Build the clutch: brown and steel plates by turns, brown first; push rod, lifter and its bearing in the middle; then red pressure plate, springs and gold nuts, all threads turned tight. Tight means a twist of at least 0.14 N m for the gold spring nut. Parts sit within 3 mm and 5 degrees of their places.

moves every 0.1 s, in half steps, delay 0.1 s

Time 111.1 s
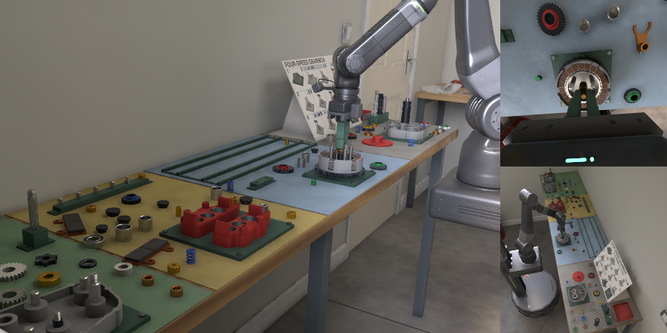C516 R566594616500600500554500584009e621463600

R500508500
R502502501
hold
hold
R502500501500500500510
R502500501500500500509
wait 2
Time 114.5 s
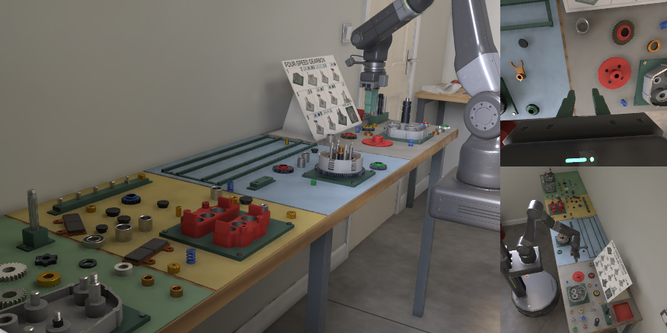C516 R604582702500600499554501584032e633466638

R546500599
R546500599
R546500599
R546498599
R544498597
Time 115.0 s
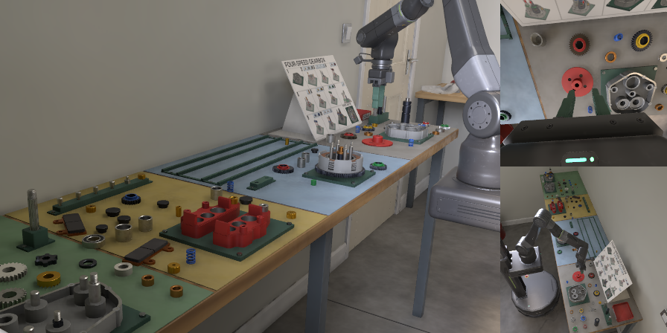C516 R616583730500600499554501584032e634475656

R544498597
R544498597
R545498596
R545498596
R546502599
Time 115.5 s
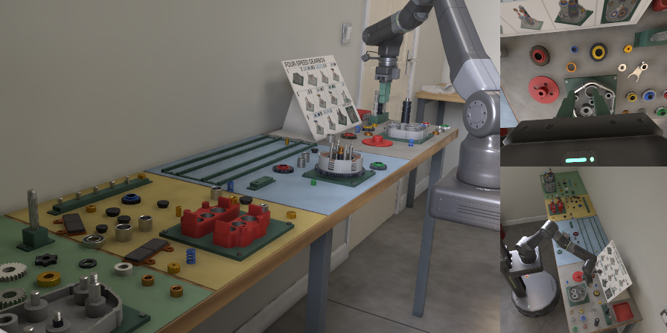C516 R628582758500600499554501584032e637489675

R544514595
R540530585
R529558559
R515582531
R505574510
